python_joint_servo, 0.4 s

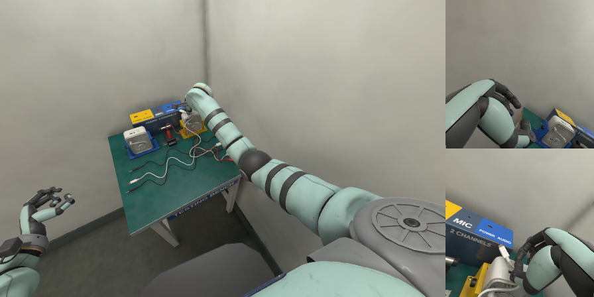R joints 59 6 -3 60 20 -71 53, 716 -108 940, 24 20 -95, 96 -19 20, 0, tips 13 34 89, 17 43 91, 6 37 57. L joints -12 17 8 130 41 -36 81, 439 279 969, 70 -69 -19, -71 -71 -4, 12, tips 14 -22 91, 15 -56 92, 5 -36 62. Torso joints 264. Base. Head -21 45. Camera 121 -29 1386, 58 -26 -77, -36 -93 4
right.servo_j([1.022, 0.100, -0.060, 1.046, 0.355, -1.234, 0.926])
right.gripper.move(0.000)
right.move_thumb(0.013, 0.034, 0.089)
right.move_index(0.017, 0.043, 0.091)
right.move_middle(0.006, 0.037, 0.057)
left.servo_j([-0.216, 0.296, 0.147, 2.277, 0.715, -0.623, 1.415])
left.gripper.move(0.012)
left.move_thumb(0.014, -0.022, 0.091)
left.move_index(0.015, -0.056, 0.092)
left.move_middle(0.005, -0.036, 0.062)
torso.move(0.264)
base.move(0.000, 0.000, 0.000)
head.move(-0.371, 0.781)

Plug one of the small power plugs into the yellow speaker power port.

right.servo_j([1.055, 0.034, 0.005, 1.004, 0.179, -1.354, 1.493])
right.move_thumb(0.014, 0.036, 0.089)
right.move_index(0.017, 0.042, 0.090)
left.servo_j([-0.215, 0.297, 0.147, 2.278, 0.715, -0.624, 1.416])
